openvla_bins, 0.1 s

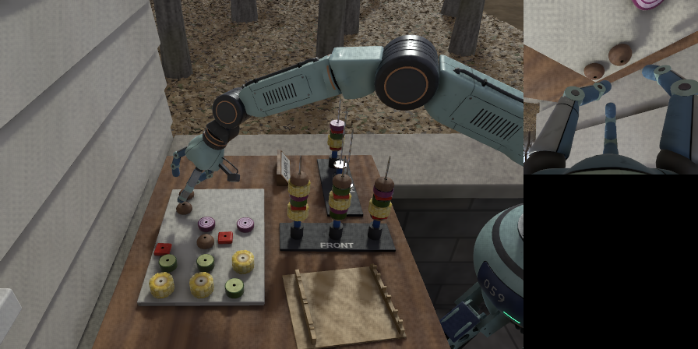R -184 21 989, -50 65 57, -78 -7 -62, 52, tips 0 -8 147, 48 29 146, -33 19 147. Base. Camera 656, -1 -82 -57

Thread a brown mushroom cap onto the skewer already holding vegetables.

127 131 129 128 128 128 93 128 128 128 128 128 128 128 128 128 128 128 128
